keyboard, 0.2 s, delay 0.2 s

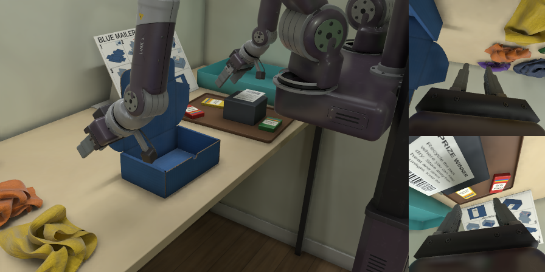R 96 457 1407, -47 81 36, -66 -5 -75, 73. L -227 421 806, -59 68 44, -60 0 -80, 36. Base. Camera 586, 2 43 90, 100 -4 0

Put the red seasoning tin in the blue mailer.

R> a35 f7 s1 k5 e3 l5
